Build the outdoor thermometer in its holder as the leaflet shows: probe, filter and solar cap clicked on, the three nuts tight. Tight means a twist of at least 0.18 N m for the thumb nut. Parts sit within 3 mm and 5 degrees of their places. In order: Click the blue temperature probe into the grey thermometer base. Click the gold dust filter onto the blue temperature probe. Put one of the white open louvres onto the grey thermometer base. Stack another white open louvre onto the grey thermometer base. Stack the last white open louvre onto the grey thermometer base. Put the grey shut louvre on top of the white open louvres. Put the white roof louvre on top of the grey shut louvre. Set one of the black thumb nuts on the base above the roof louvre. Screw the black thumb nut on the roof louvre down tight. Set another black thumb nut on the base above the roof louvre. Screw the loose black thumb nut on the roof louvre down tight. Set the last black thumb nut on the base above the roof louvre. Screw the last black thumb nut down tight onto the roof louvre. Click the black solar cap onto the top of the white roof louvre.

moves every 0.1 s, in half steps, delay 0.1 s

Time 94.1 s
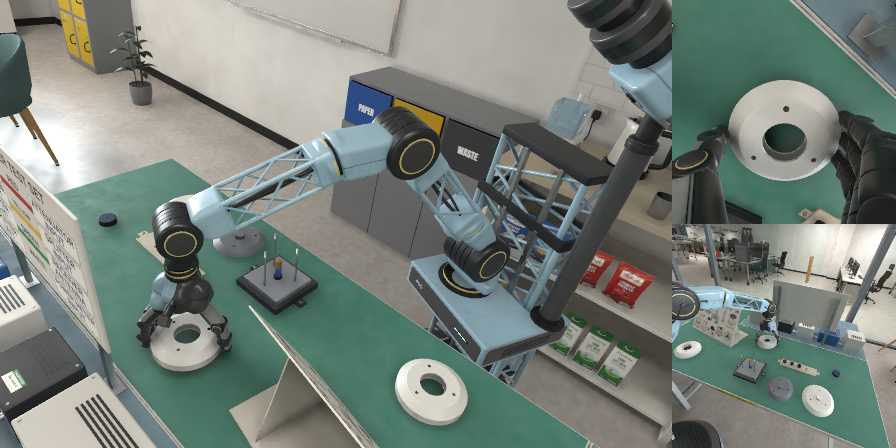C535 R444699422500600500401500517144t500416677i530577679m500584678r470578679e547597465

R522412528500514500500
R535404543502522500500
R551412560500526500500
R562428574500528498500
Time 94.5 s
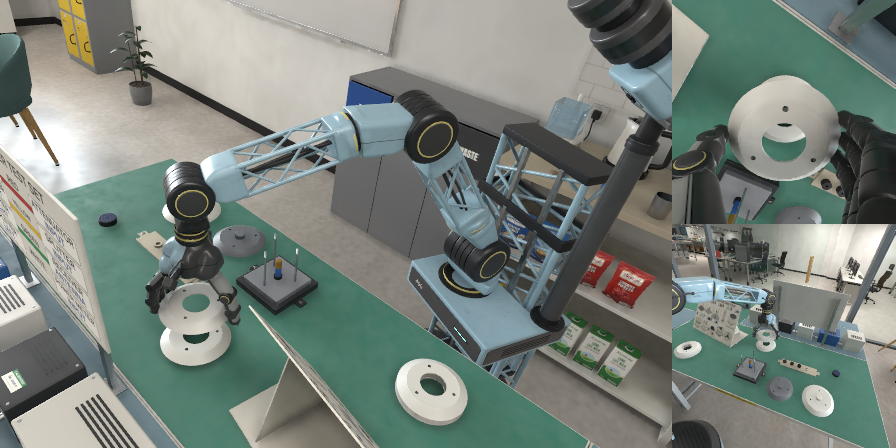C535 R451680430499600499405499531144t500415677i530576679m500583678r470577679e558586471

R569442585502528498500
R571454589502528498500
R575466593502528498500
R576472597500528498500
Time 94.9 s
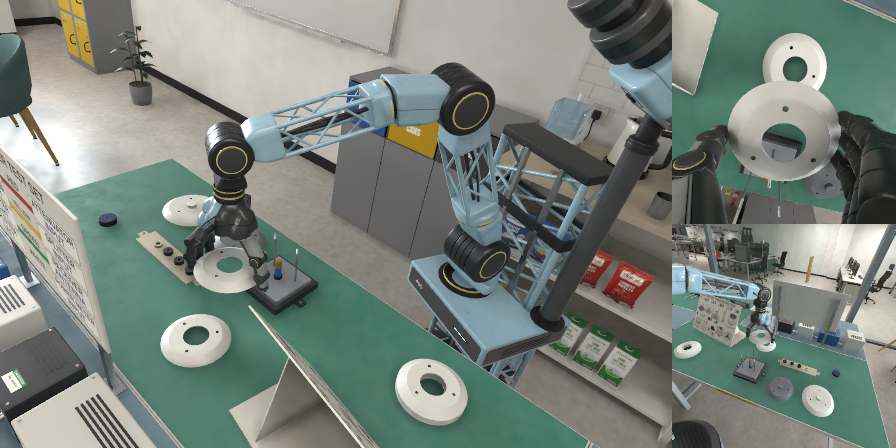C535 R467669450499600499414500551144t500415677i530576679m500583678r470577679e576575482

R578478596500526498500
R575484595502526498500
R568500583502520498500
R555514568502514498500
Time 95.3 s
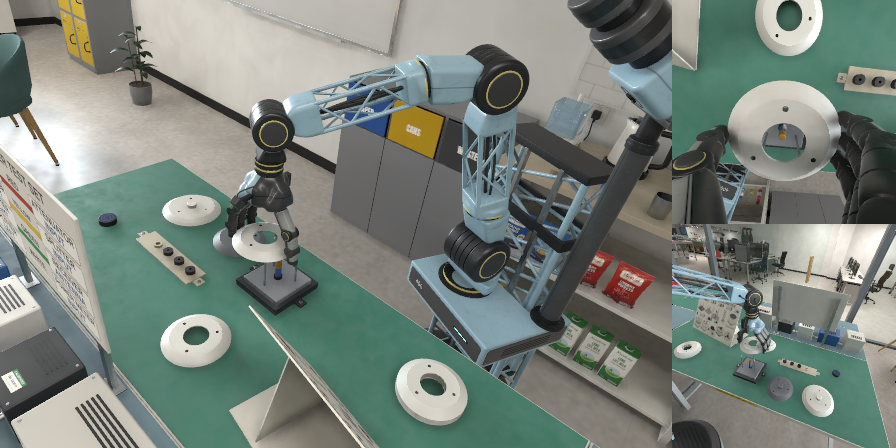C535 R483666469499600499425500566144t500415677i530576679m500583678r470577679e593568493

R533524542
R511526517
R500518504
R500506500
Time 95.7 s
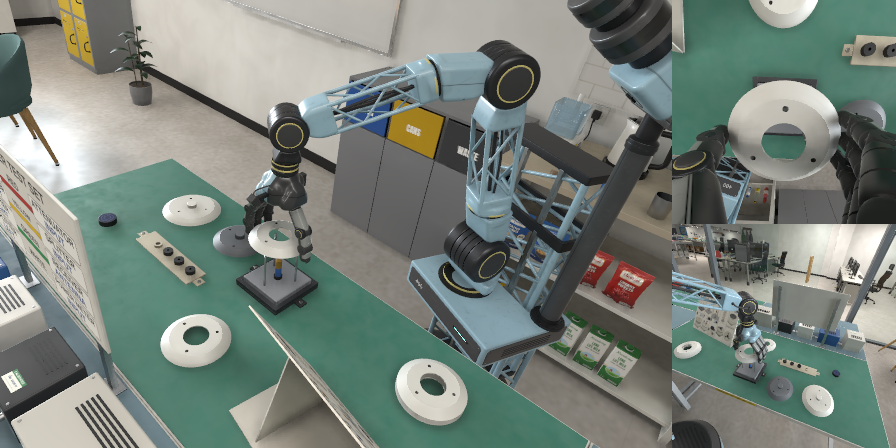C535 R487671475500600499427500568144t500415677i530576679m500583678r470577679e596567495

hold
hold
Ri500496501r500496501
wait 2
R500502500
R500506500498502500500
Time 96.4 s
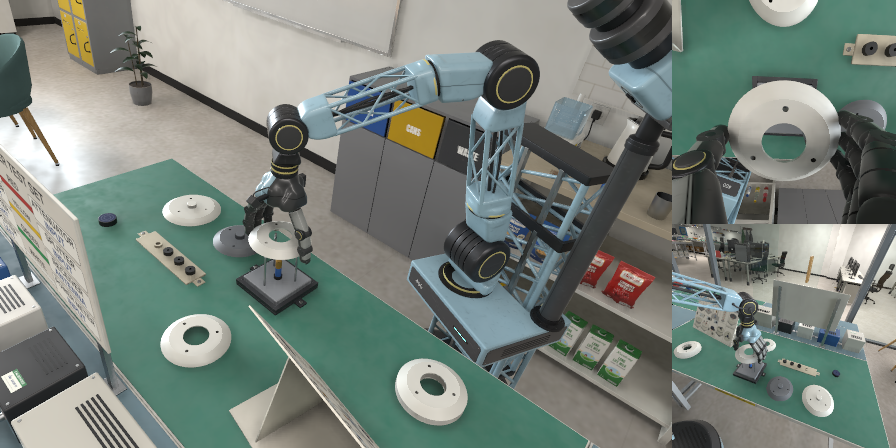C535 R487671475500600500426500568144t500415677i530577679m500583678r470577679e596567494

R500508498
R500508500
R500510500
R500512500
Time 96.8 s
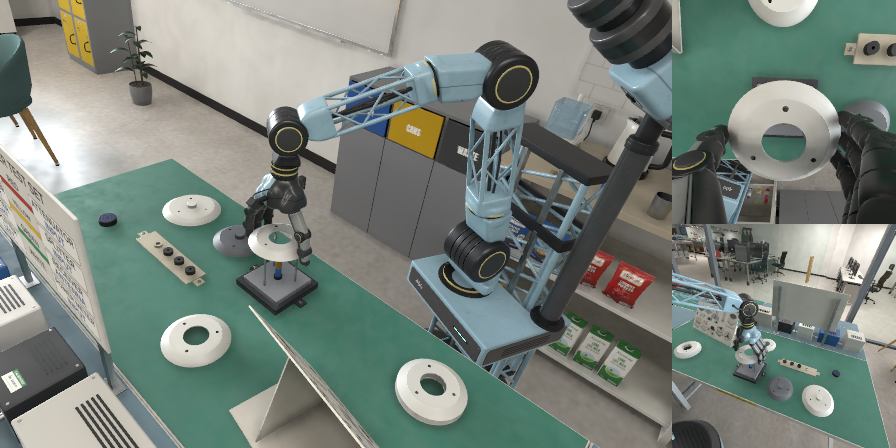C535 R487673474500600499427501568144t500415677i530577679m500583678r470577679e596567494

R500512500
R502510500
R500510500
R500510500
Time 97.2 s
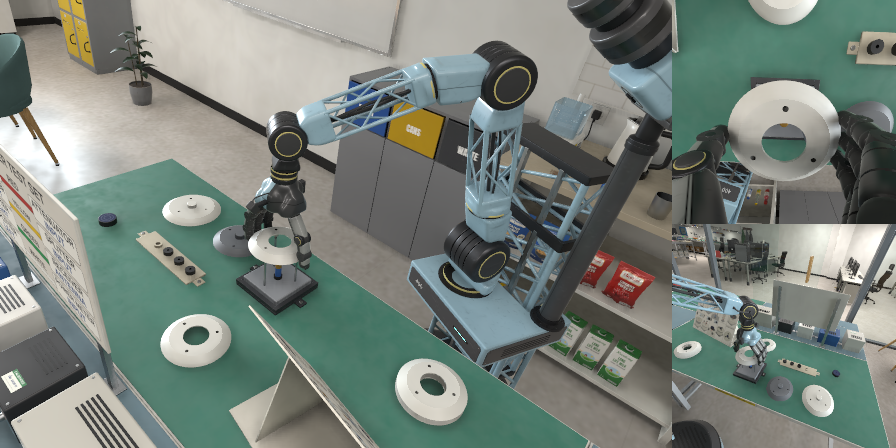C535 R487675474500600499427501568144t500415677i530577679m500583678r470577679e595567494

R500510500
R500508500
R500504500t500514503m500485503
hold
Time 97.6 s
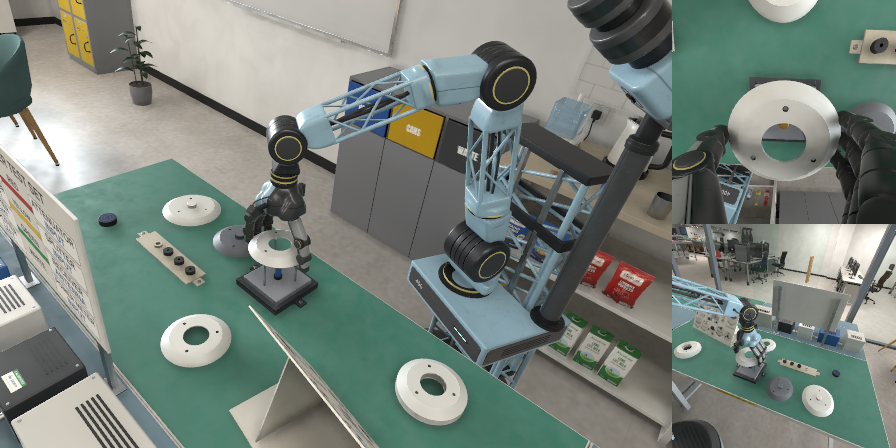C535 R487678474500600499427501568144t500415677i530577679m500583678r470577679e594568494

hold
R500500500
hold
R500506500
R500518500
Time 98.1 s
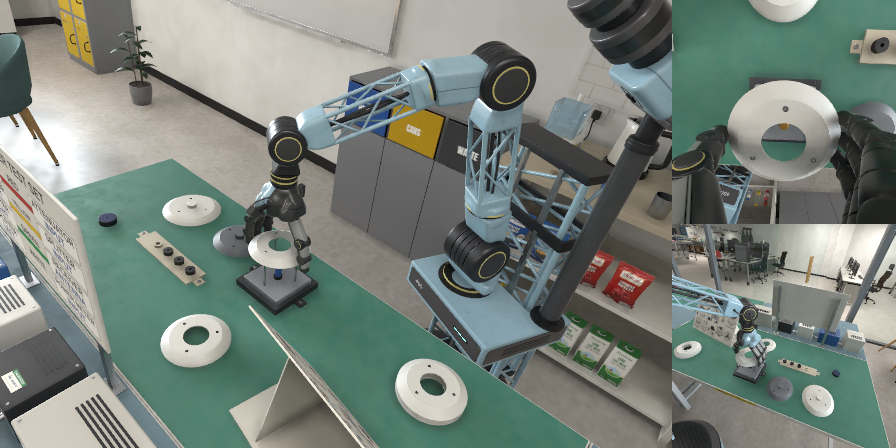C535 R487678474500600499427501568144t500415676i530577679m500583678r470577679e594568494

R500536500
R500552500
R500558500
R500558500
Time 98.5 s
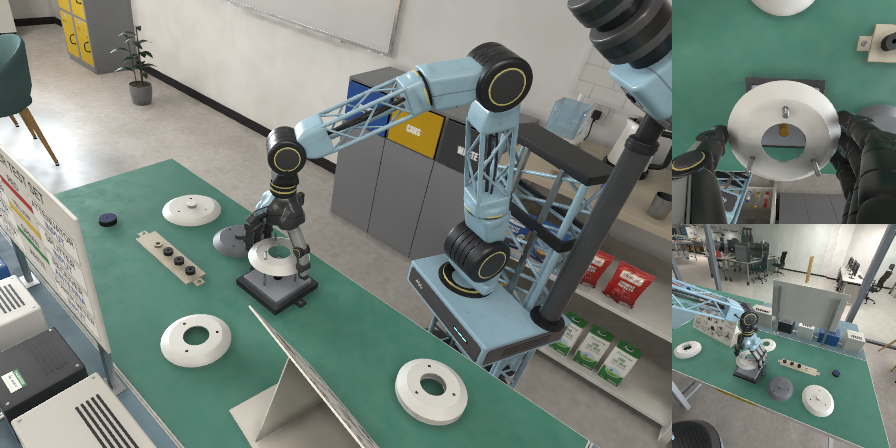C535 R487687474500600499427501568144t500415676i530577679m500583678r470577679e590569492

R500552500
R500546500
R502536500
R500522500
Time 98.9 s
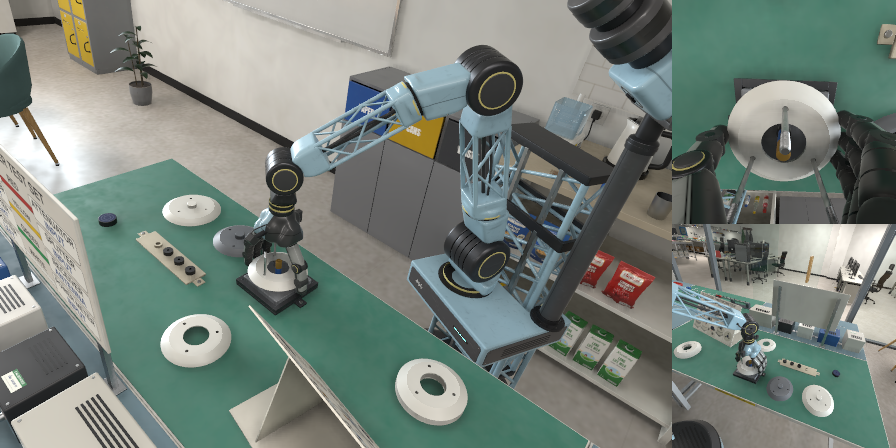C535 R487698474500600499427501568144t500415676i530576679m500582678r470577679e586570490

R500514498
Ri500498500
hold
hold
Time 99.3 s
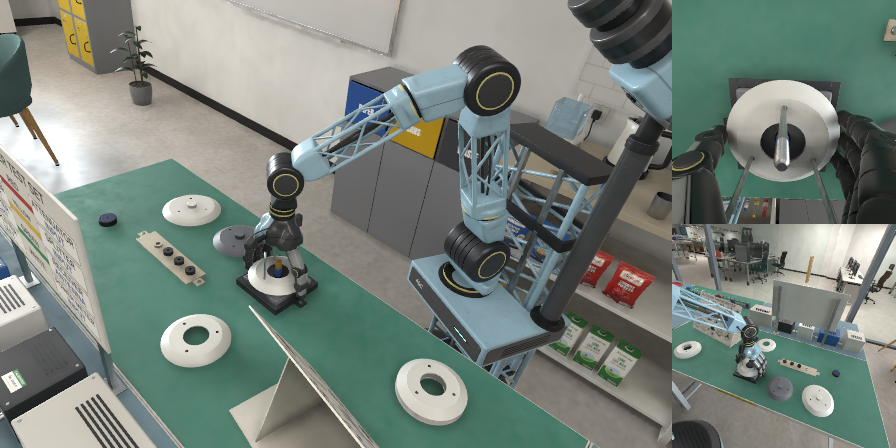C535 R487699475499600498427501569144t500414676i530576679m500582678r470576680e586570490

hold
hold
R500500500500500500500
hold
hold
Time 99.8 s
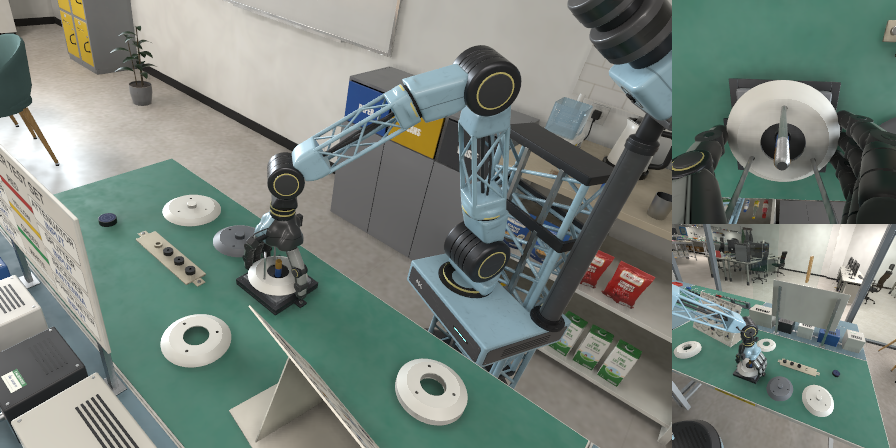C535 R487699475498600497427501569144t500414676i530576679m500582678r470576680e586570491

hold
hold
R500500500500500500500
hold
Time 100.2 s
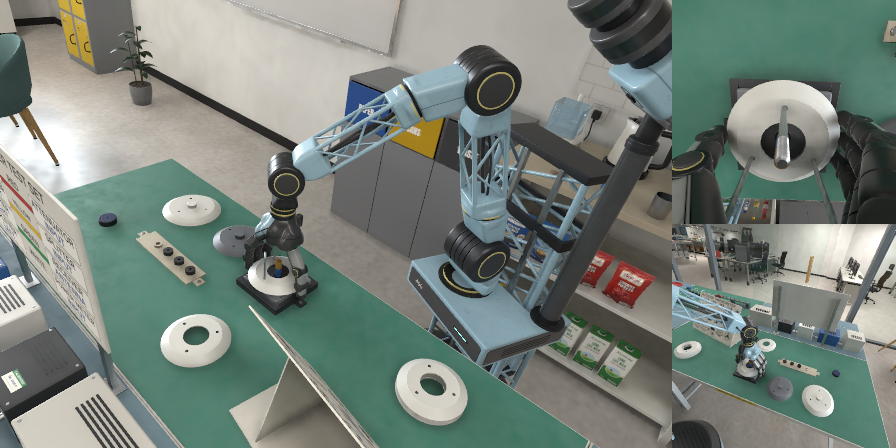C535 R487699475499600497427501569144t500414676i530576679m500582678r470576680e587570491

hold
hold
Rt500512503m500489503r500498500
Rt500505501i500499500m500496501r500499500
Rt500499500i500501500m500501500r500501500
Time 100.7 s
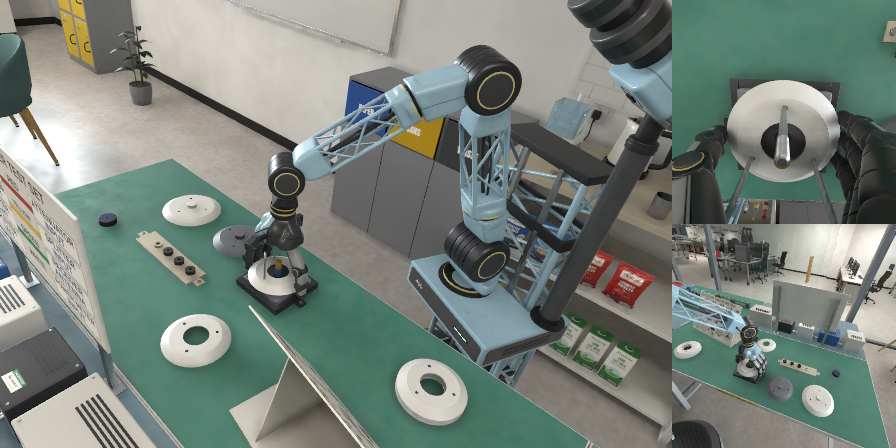C535 R487699475498600497427501569145t500414676i530576679m500582678r470577679e587570491

hold
Rt500499500i500501500m500501500r500501500
Ri500501500r500501500
Rt500498500i500503500m500502500r500503500
Rt500496500i500509500m500506500r500506500
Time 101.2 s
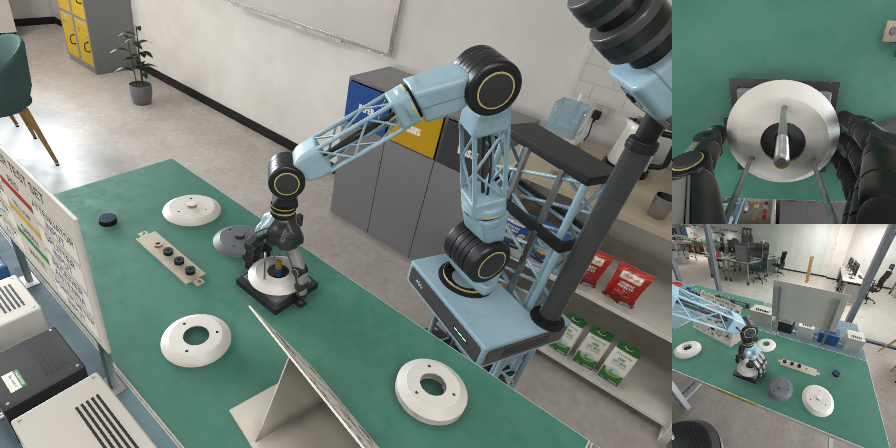C535 R487699475498600497427501569150t500411675i530578679m500584677r470579679e587570491

Rt500495500i500511500m500505501r500513499
Ri500508499m500504500r500512498
Rt500499500i500504499r500510498
Rm500501501
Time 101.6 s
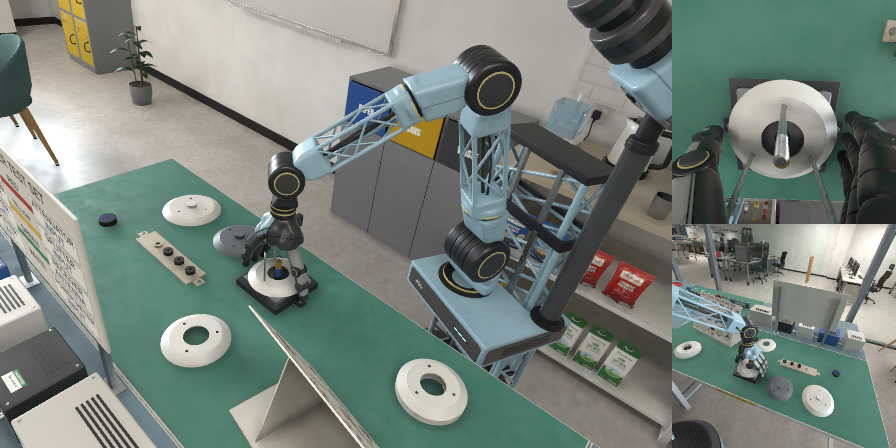C535 R487699475498600497427501569152t500406675i530589678m500590678r470593677e587570491

hold
Rr500499501
Rm500499500r500498501
R500492498504500498500t500500501
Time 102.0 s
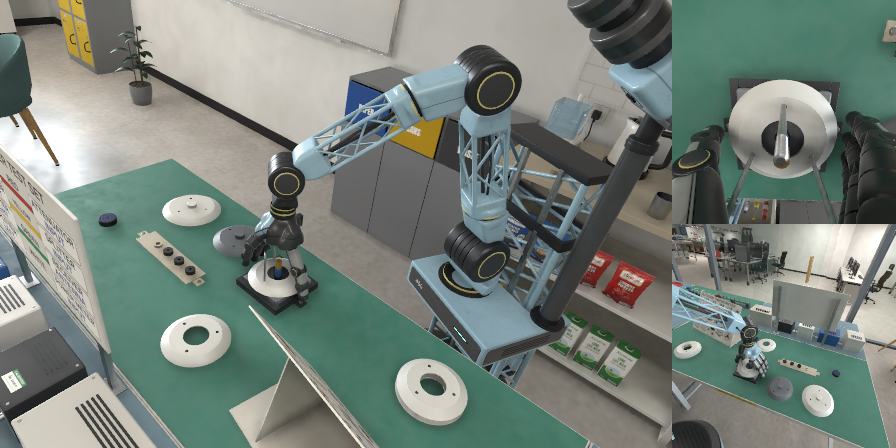C535 R487699475498600497427501569152t500407675i530590678m500591678r470595677e587570491

R500478496
R500448496r500498500
R502416498r500497500
R500392500t500501500
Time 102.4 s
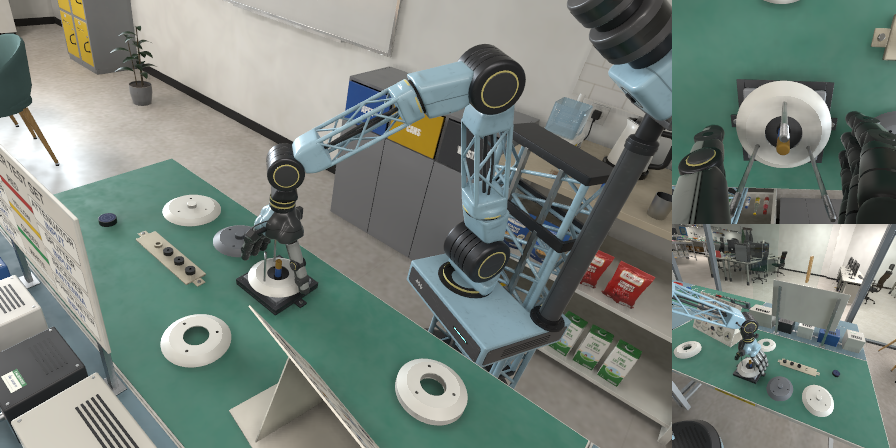C535 R487688474499600498427501569152t500406676i530590678m500591678r470592678e591569492

R502384498r500499500
R528404478500500504500
R559434455497502512500
R578468440494504521500
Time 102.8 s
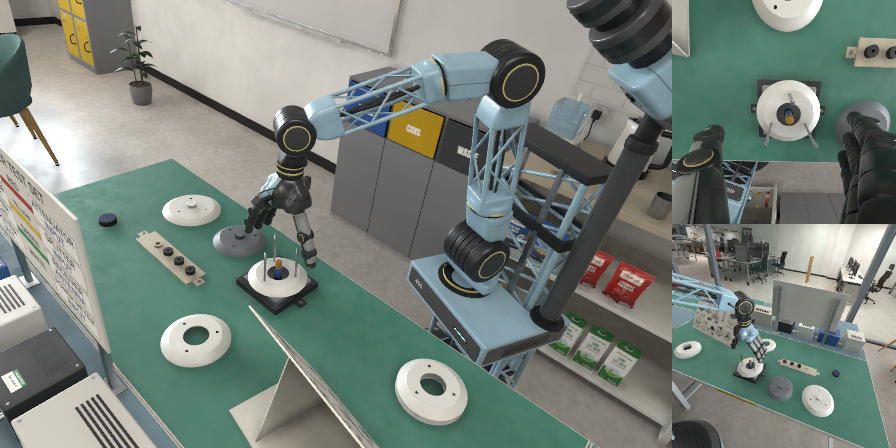C535 R493668469494600497428498569152t500407676i530590678m500591678r470591678e605565498

R585492435490506525500
R591506431490508521500
R597510424489508513500
R596516422492508501500
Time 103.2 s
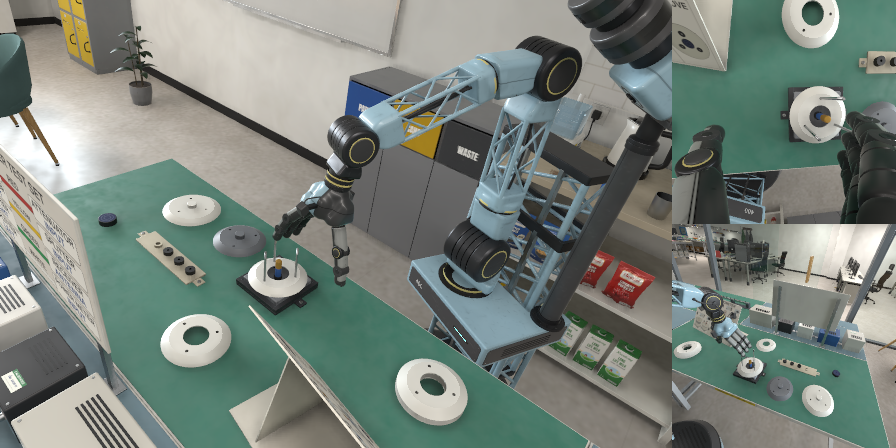C535 R512668454479597491433492574152t500407676i530590678m500591678r470591678e626564508

R596516422497508488500
R594518421500508480500
R594520421502508480500
R594520421503508482500
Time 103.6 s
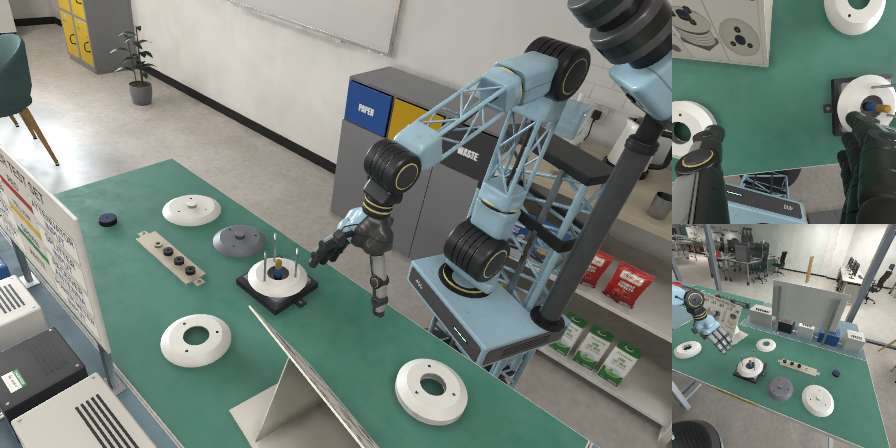C535 R533672437488599493438498578152t500407676i530590678m500591678r470591678e628565509

R594522421503508486500
R594526421501508488500
R594528421501510488500
R594532423503510490500
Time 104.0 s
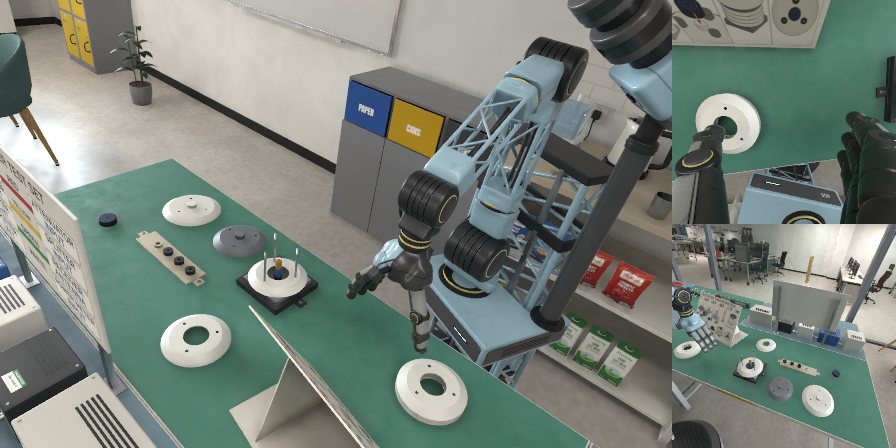C535 R554677420495600495444501583152t500407676i530590678m500591678r470591678e626564505

R592540423505508492500
R583546432505506492500
R568552443506504494500
R545548462
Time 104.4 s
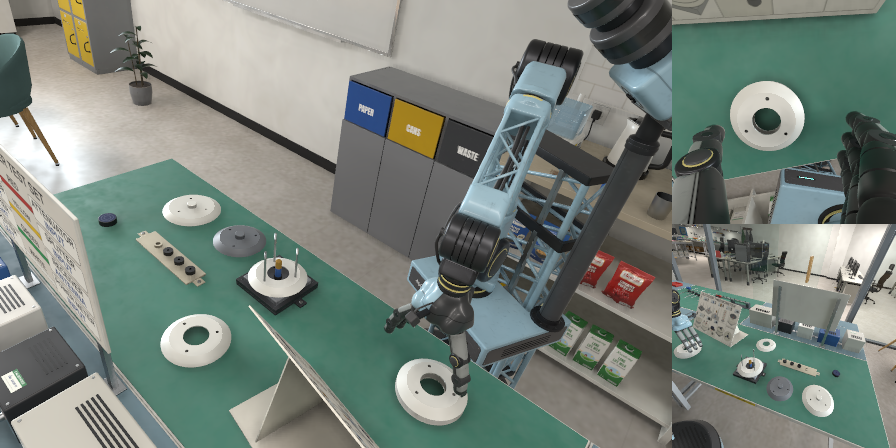C535 R572687405499600501448499585152t500407676i530590678m500591678r470591678e619564497

R523536480500502496500
R508520493
hold
hold
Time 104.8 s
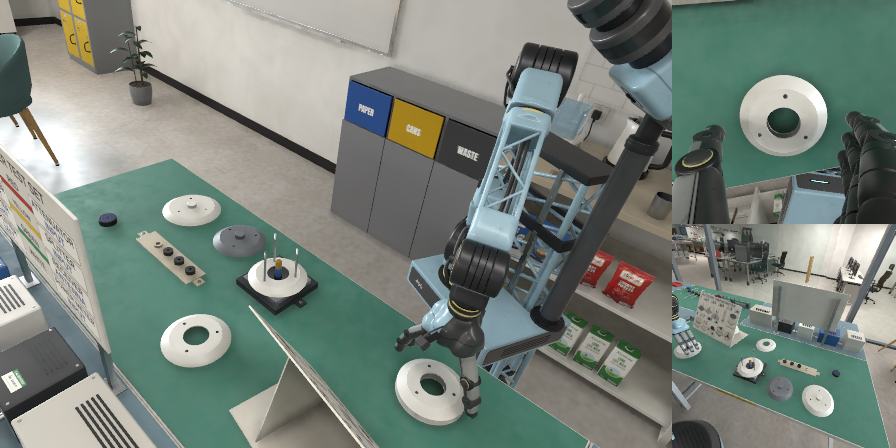C535 R576692402501600501449499586152t500407676i530590678m500591678r470591678e616565493

R500500502
hold
hold
R496506498
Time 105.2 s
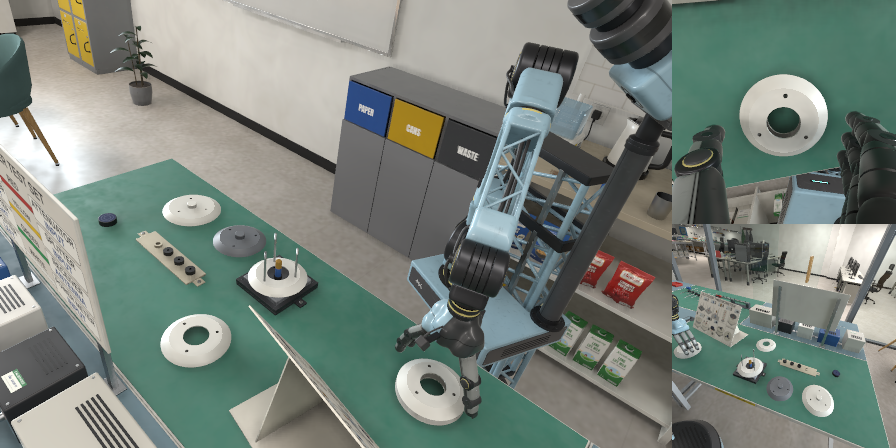C535 R576692403501600501449500586152t500407676i530590678m500591678r470591678e616565493

R494516496500502502500
R494530498
R498538500
R498536500498500500500
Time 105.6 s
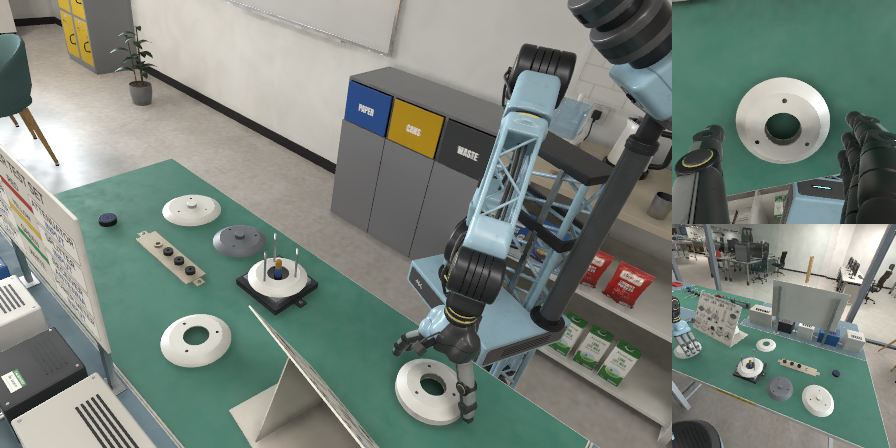C535 R575698402500600501450499586152t500407676i530590678m500591678r470591678e614565490

R500530500
R500524500
R500518500
R500508500
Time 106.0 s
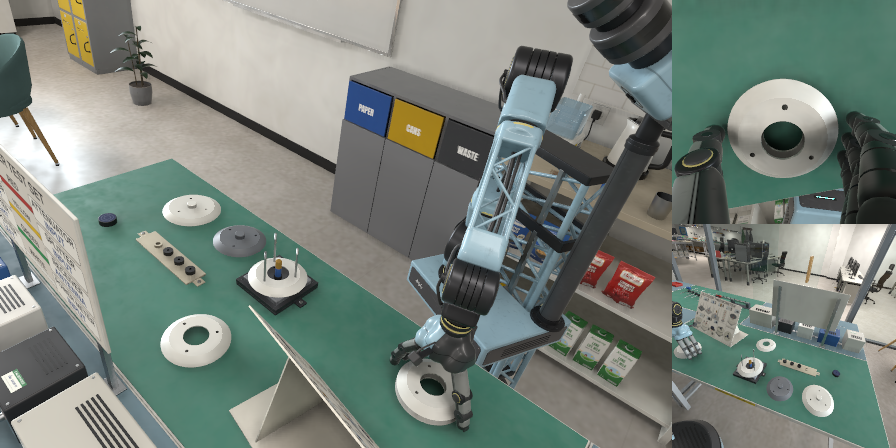C535 R575704402500600500450500586152t500407676i530590678m500591678r470591678e611566488

hold
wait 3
Rt500503500i500496500m500496500r500496500
R500500500500502500500t500507500i500493500m500493500r500493500
Rt500510500i500490500m500491500r500490500
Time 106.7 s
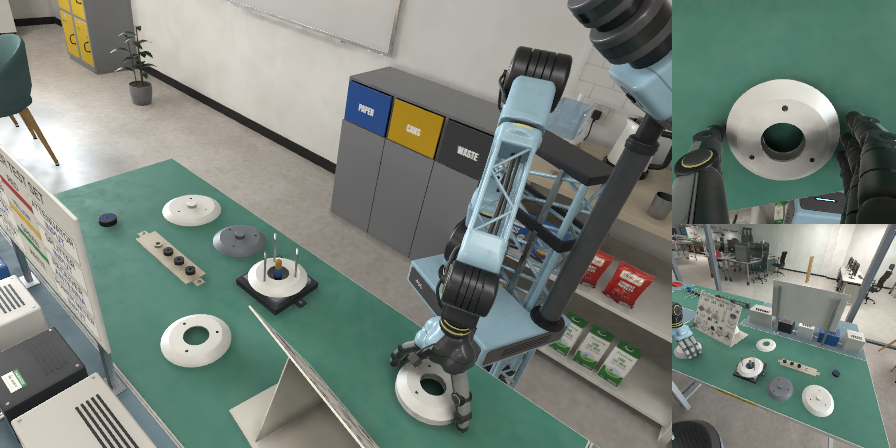C535 R575704402500600500450500587152t500411676i530586678m500586678r470586678e611566488

Rt500509500i500496500m500496500r500496500
Rt500497500i500496500m500501500r500496500
Rt500500501i500500501m500496501r500500501
Rt500506503i500496501m500492502r500497501
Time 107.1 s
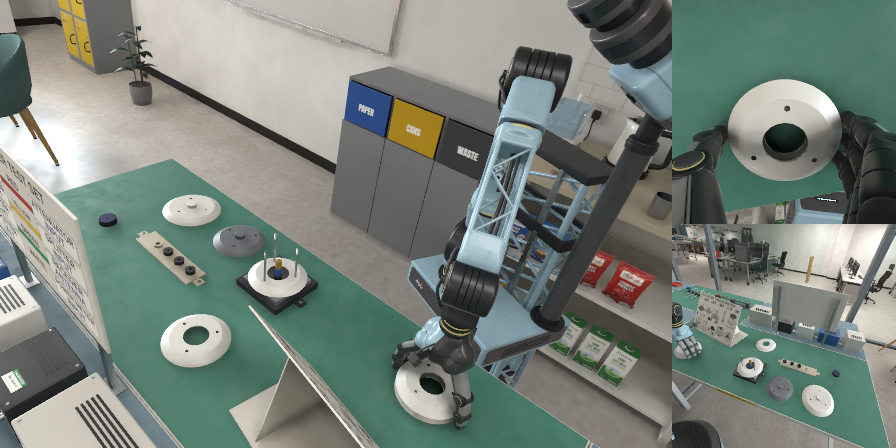C535 R575704402500600500450500587149t500412676i530580679m500585678r470580679e611566487

R500498502t500515504i500494502m500490503r500494502
R500488502t500516504i500493501m500491502r500493501
R500476502t500515503i500494501m500489503r500494501
R494454504i500494501m500488503
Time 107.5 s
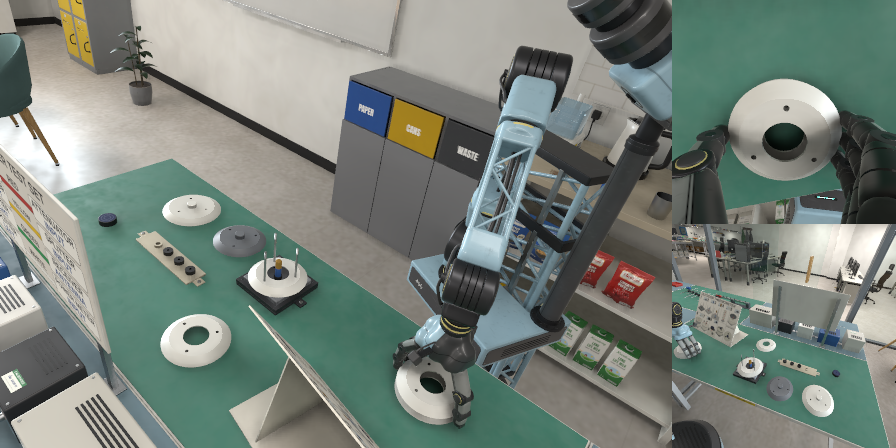C535 R575701402500600500450500587145t500416677i530578679m500584678r470578679e613565489

R485434511500498500500
R464420529500496500500
R445416544500494500500
R428426560502492500500
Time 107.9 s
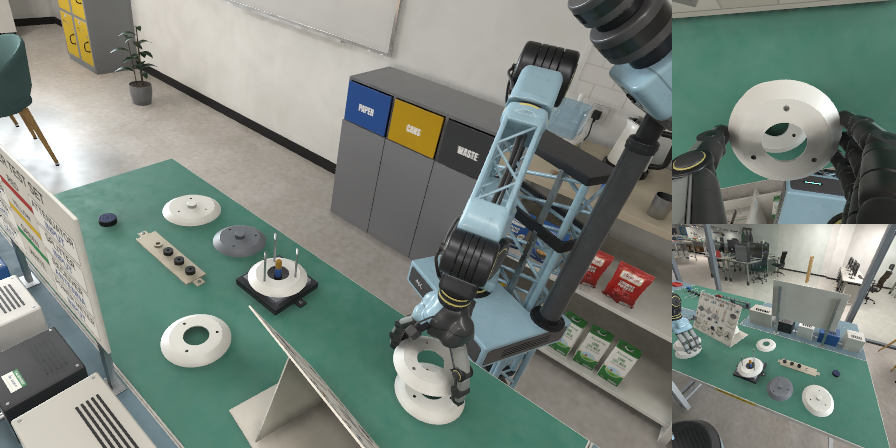C535 R567685408500600499448501585145t500416677i530578679m500584678r470578679e620564498

R419440568502490500500
R411452573502490500500
R407462575502490500500
R405470575502490500500
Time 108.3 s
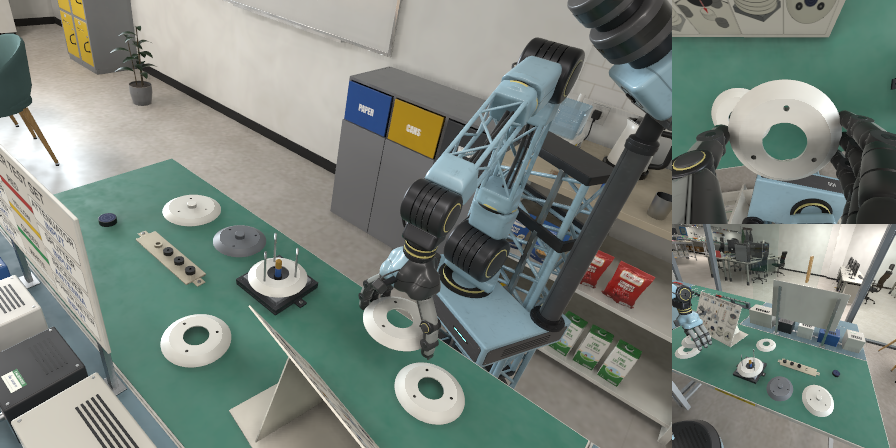C535 R549674423500600499442501581145t500416677i530578679m500584678r470578679e623564503

R406474577502490502500
R406478579502490502500
R406482579502490502500
R404486579502490502500
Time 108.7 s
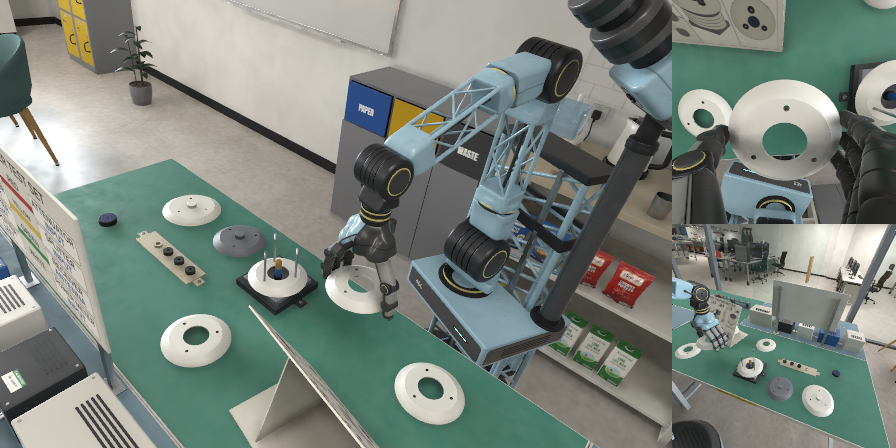C535 R528669441500600500435501576145t500416677i530578679m500584678r470578679e620564502

R404486579502492502500
R404486577500492500500
R404490578500490500500
R404494580502490502500
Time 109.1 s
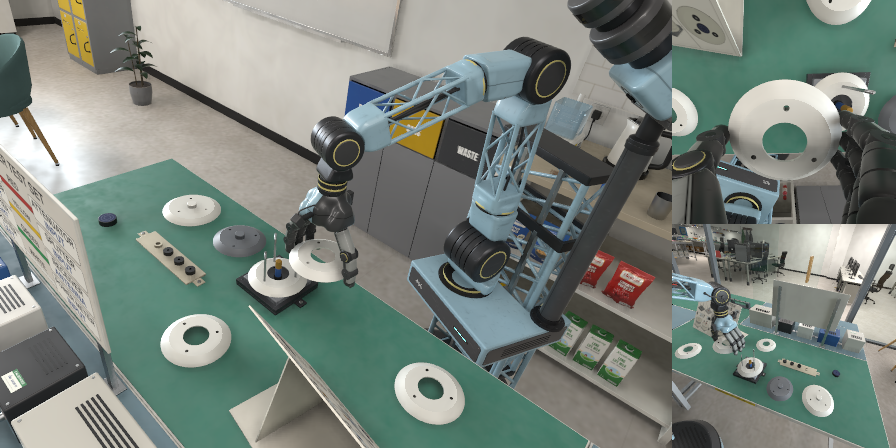C535 R508666458501600499430501571145t500416677i530578679m500584678r470578679e611565499

R406498577502492502500
R417506568502494502500
R430516557
R459524535
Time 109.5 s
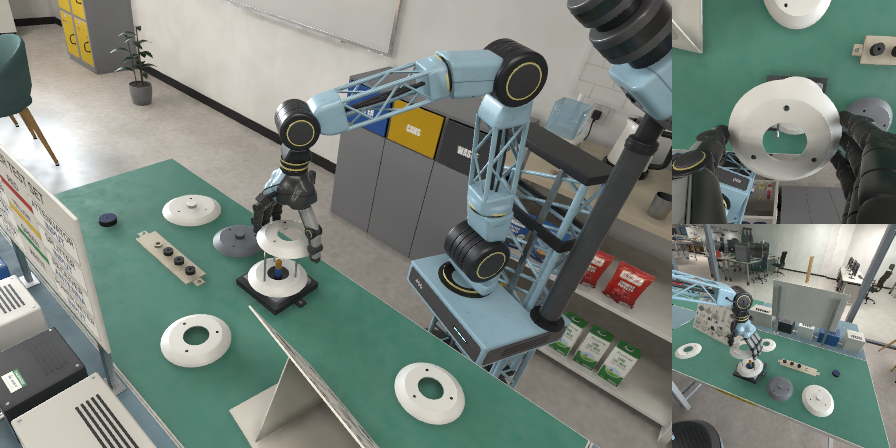C535 R489667473501600500427501568145t500416677i530578679m500584678r470578679e598567496

R485528513
R498516500
R502504498500500502500
hold
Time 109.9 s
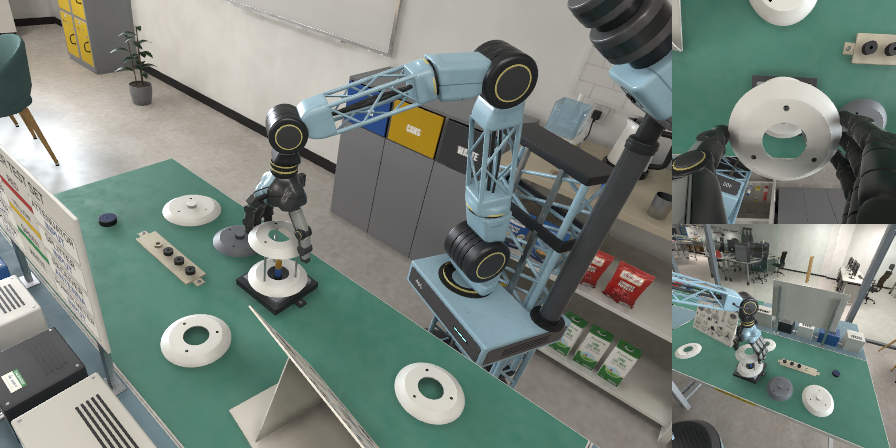C535 R487671475500600500427500568145t500416677i530578679m500584678r470578679e596567496

hold
R500500500
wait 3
R500502498
R500506498498500498500
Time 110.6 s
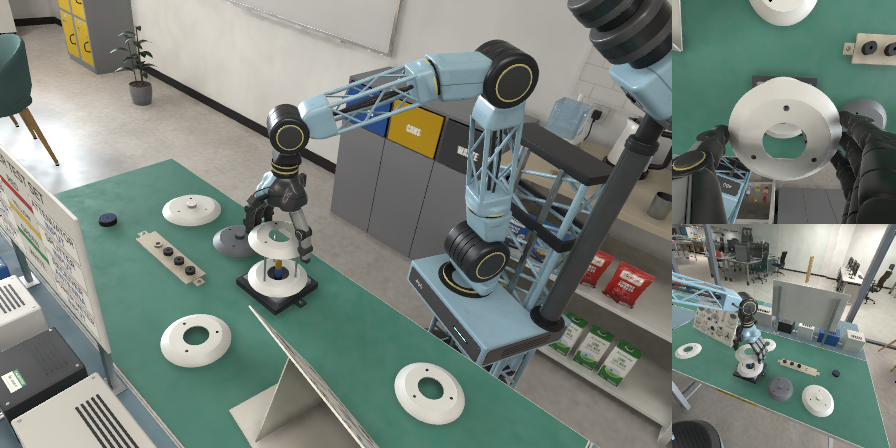C535 R487671475500600500427500568145t500416677i530578679m500584678r470578679e596567496

R502508498
R500508500
R500508500
R500510500
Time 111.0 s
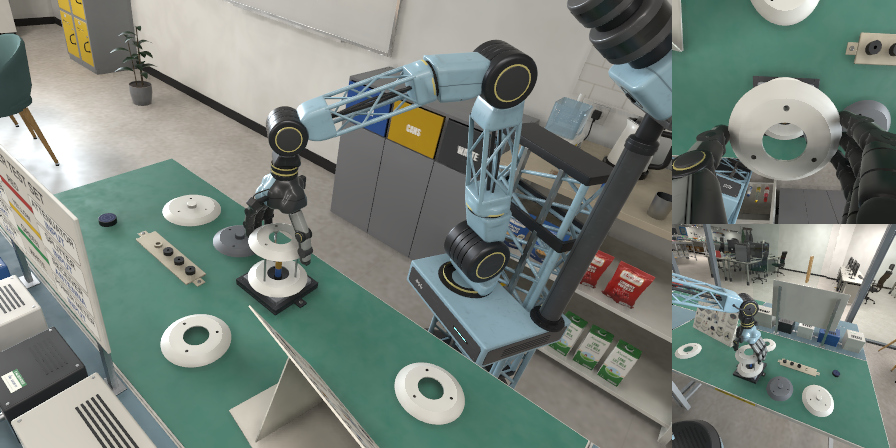C535 R488673474501600499427501568145t500416677i530578679m500584678r470578679e595567496

R500510500
R500510500
R500510500
R500510500
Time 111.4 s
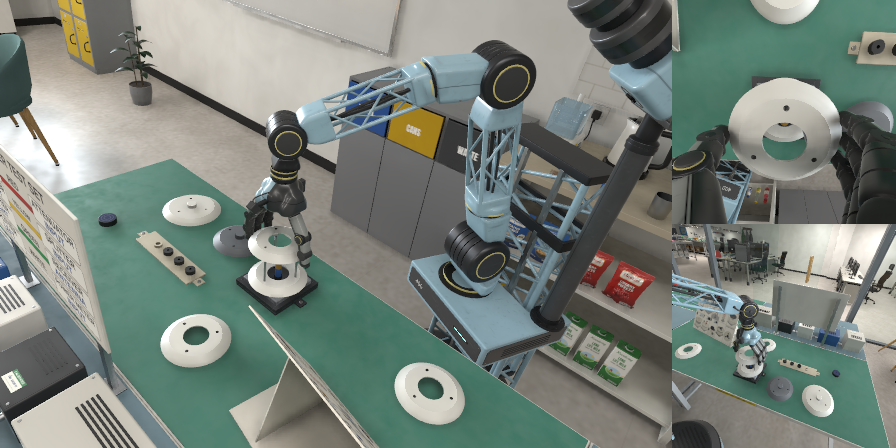C535 R487675474501600499427501568145t500416677i530578679m500584678r470578679e594567495

R500510500
R500510500
R500508500
hold
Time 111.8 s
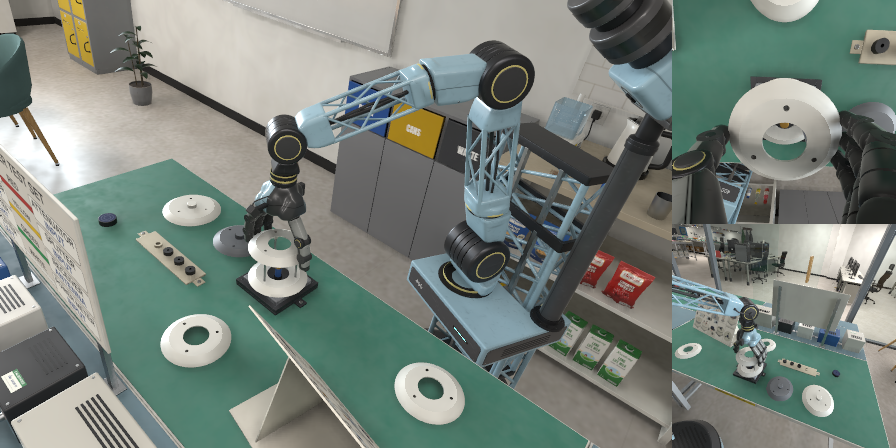C535 R487677474501600499427501568145t500416677i530578679m500584678r470578679e594568495

R500502500
hold
hold
hold
R502508500
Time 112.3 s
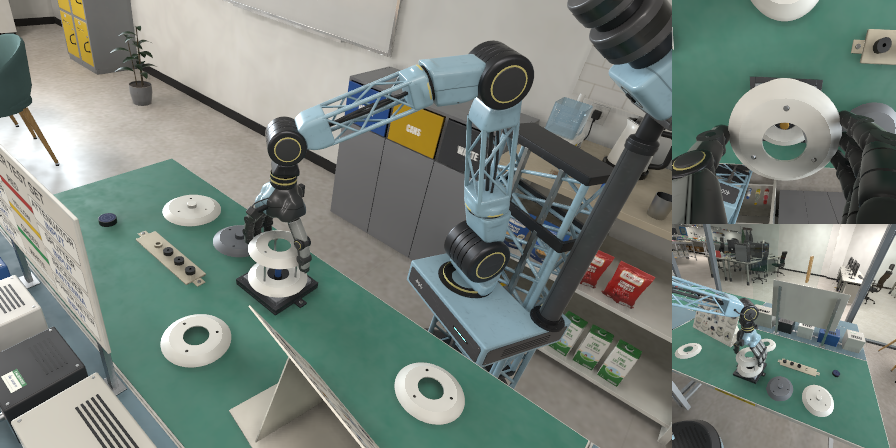C535 R487678474501600499427501568145t500416677i530578679m500584678r470578679e594568495

R502522500
R500538500
R498548500
R500552502
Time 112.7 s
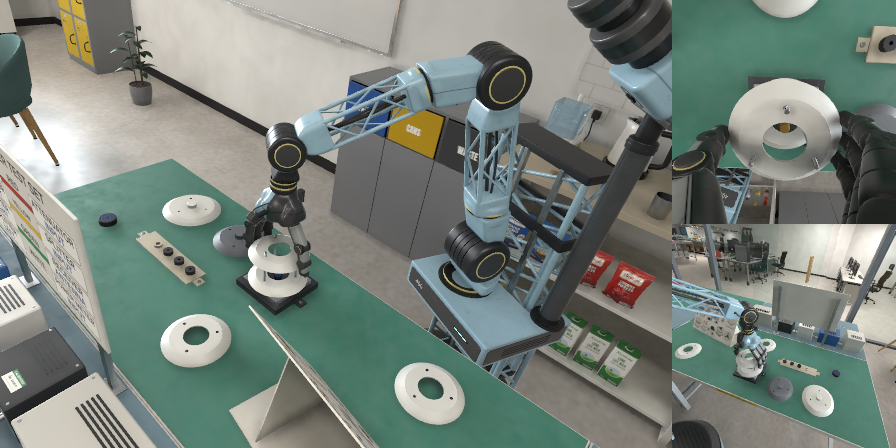C535 R488684474501600499427501568145t500416677i530578679m500584678r470578679e591568494

R500548502
R500542500
R500534500
R500524500
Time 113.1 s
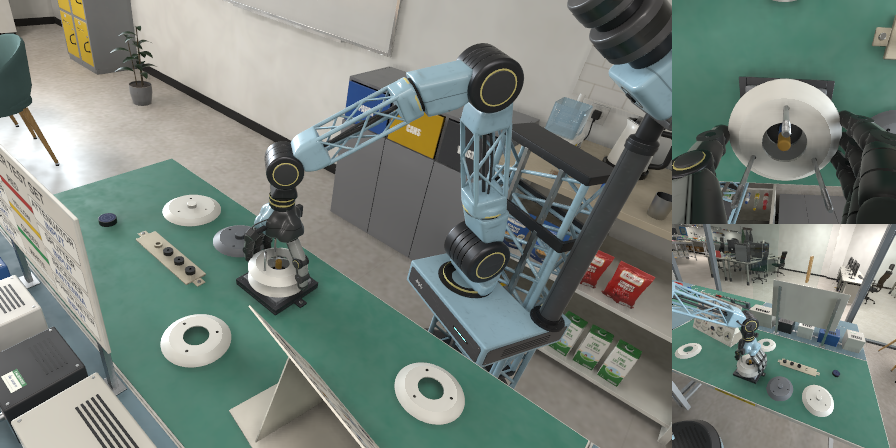C535 R487694474501600499427501568145t500416677i530578679m500584678r470578679e587570493

R500512500
R500504500
hold
hold
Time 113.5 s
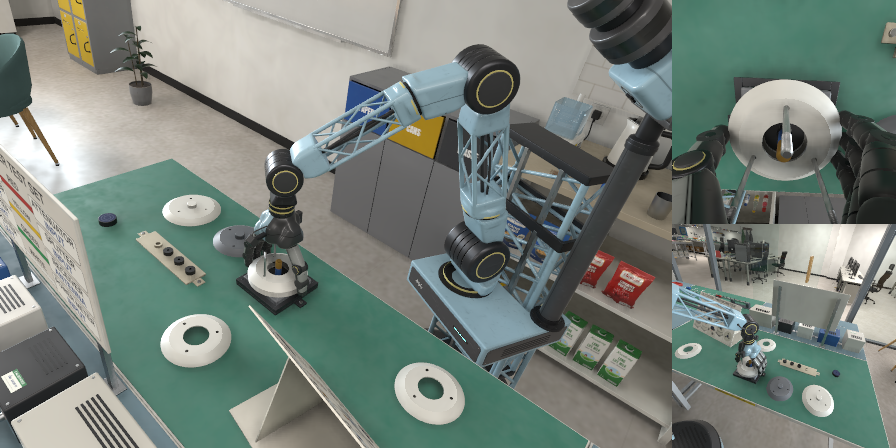C535 R487696474501600499427501568146t500415677i530578679m500585678r470578679e586570492

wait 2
Rt500506502i500497501m500494502r500497501
Rt500501500i500500501m500500501r500500501
Rt500499500i500501500m500501500r500501500
hold
Rt500499500i500501500m500501500r500501500
hold
Rt500496500i500506500m500505500r500506500
Rt500494500i500509500r500510499
Ri500508499r500511498
Ri500505499r500509498
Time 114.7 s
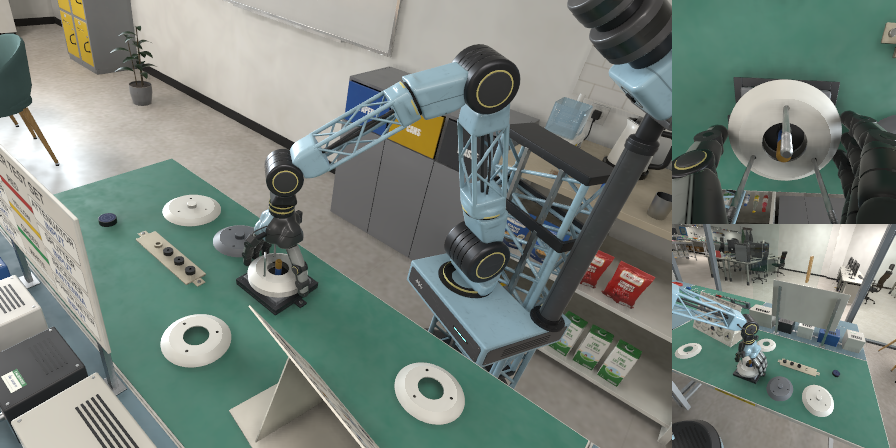C535 R487696474501600499427501568152t500409676i530587679m500591677r470588679e586570492

hold
hold
R500494500
R502480500r500499501
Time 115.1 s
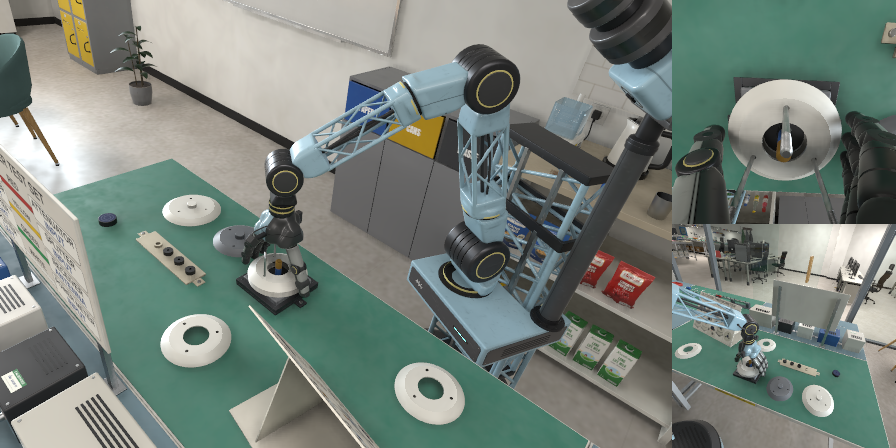C535 R487696474501600499427501568152t500407676i530590678m500591678r470595677e586570492

R502456500r500498501
R500428500r500496501
R500410502
R500404502
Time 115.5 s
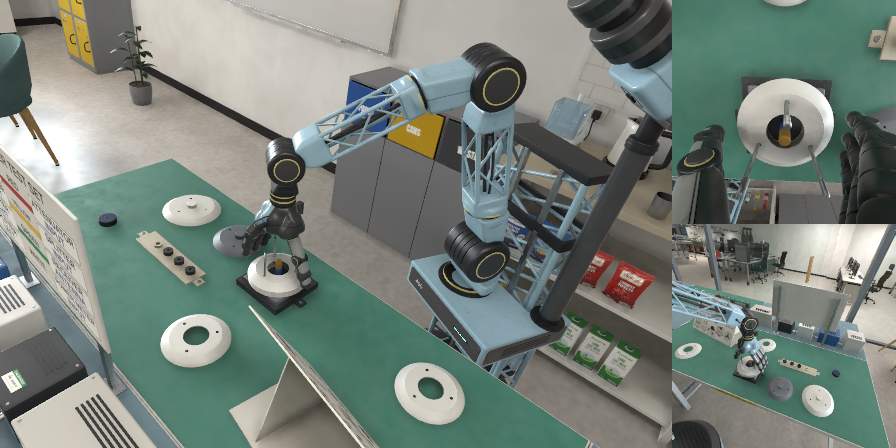C535 R487684474500600499427501568152t500407676i530590678m500591678r470592678e593568495

R500420500
R500446498
R500472498
hold
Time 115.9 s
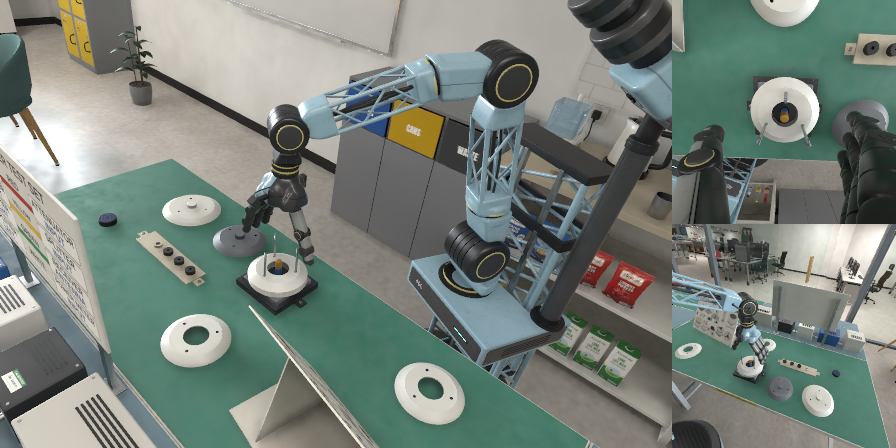C535 R488669474500600499427501568152t500407676i530590678m500591678r470591678e596567496

R500498500
hold
hold
R506492496t500504500i500497500m500495501r500496500
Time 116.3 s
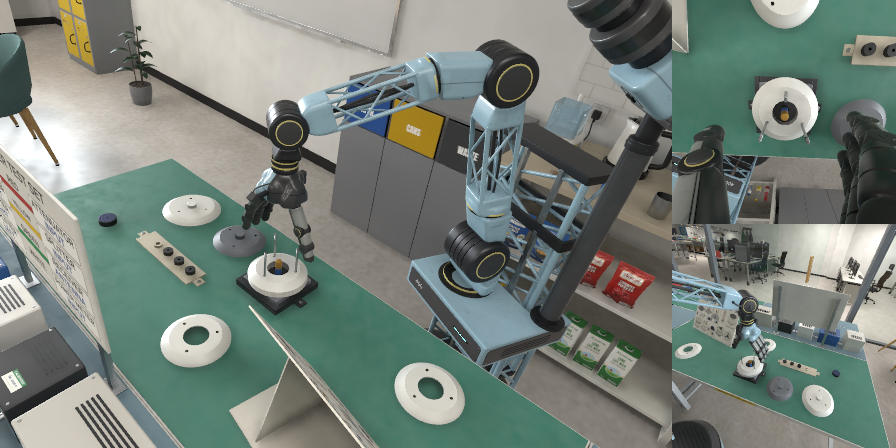C535 R488669474501600499427501568152t500407676i530590678m500591678r470591678e596567496

R515484489498500502500t500507500i500493500m500492501r500493500
R534482473497500510500t500509500i500491500m500489501r500490500
R553488458495500518500t500510499i500490499m500490499r500490499
R570496447492500525500t500509499i500490499m500490499r500490499
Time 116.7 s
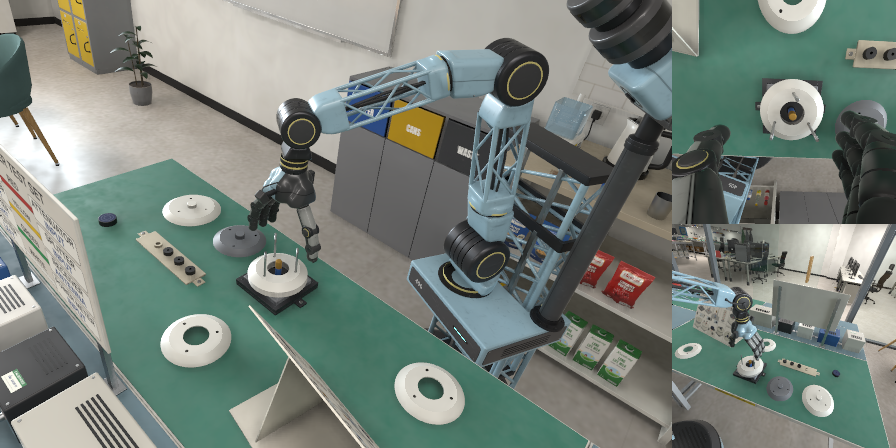C535 R494666469493600497427497568138t500417677i530580678m500579679r470579678e607565499

R578504442490498529500t500508499i500490499m500490499r500490499
R585510435490498525500t500507500i500490500m500490500r500490500
R589512429489498515500t500507500i500489500m500490500r500490500
R587516427494498500500t500507499i500489500m500489500r500489500
